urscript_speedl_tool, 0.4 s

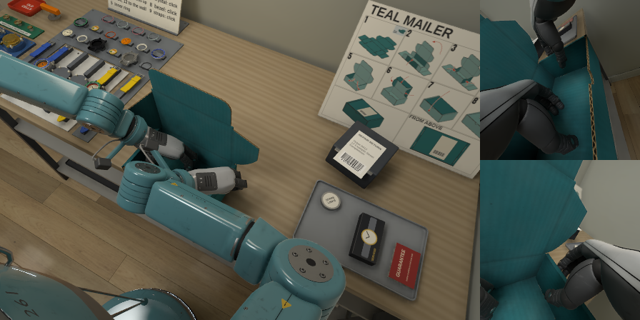R -18 597 295, 13 94 32, 98 -17 10, 31, tips 15 24 124, 21 70 125, 4 70 125. L -141 635 353, 1 100 -3, -100 0 -8, 51, tips 15 -14 124, 21 -81 125, 4 -79 125. Base. Camera 652, 3 86 52, 100 -4 0

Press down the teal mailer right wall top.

speedl(in_tool([0.003, 0.019, -0.089, 0.27, -0.23, -0.47]), a=5) # right
rq_move(198) # right
set_thumb([0.000, 0.011, 0.001]) # right
set_index([0.000, -0.010, 0.000]) # right
set_middle([0.000, -0.013, 0.000]) # right
speedl(in_tool([0.000, 0.000, 0.000, 0.00, 0.00, 0.00]), a=5) # left
rq_move(112) # left
set_thumb([0.000, 0.000, 0.000]) # left
set_index([0.000, 0.000, 0.000]) # left
set_middle([0.000, 0.000, 0.000]) # left
set_base([0.000, 0.000, 0.000])
